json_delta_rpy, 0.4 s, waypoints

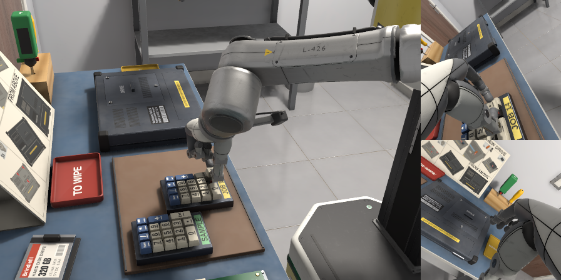R 562 -178 257, 0 0 -100, 100 0 0, 104, tips 9 -10 133, 25 112 135, 7 113 135, -11 113 131. L 652 275 51, 0 -1 -100, -13 99 -1, 3, tips 17 -37 123, 19 -64 124, 7 -49 68, -12 -47 61. Camera 826 956 569, -21 -82 -54, -97 23 2

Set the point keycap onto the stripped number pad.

{"right": {"rotation": {"roll": 0.0, "pitch": 0.1, "yaw": 0.0}}, "left": {"position": {"x": -0.4, "y": 4.6, "z": -6.1}, "rotation": {"roll": 0.1, "pitch": 0.5, "yaw": -5.5}, "grip": 0.00, "thumb": {"thumb_x": 0.0, "thumb_y": -6.8, "thumb_z": -2.3}, "index": {"index_x": 1.0, "index_y": 6.0, "index_z": -2.7}, "middle": {"middle_x": 0.0, "middle_y": 0.8, "middle_z": 0.8}, "ring": {"ring_x": 0.0, "ring_y": -0.1, "ring_z": 0.0}}}
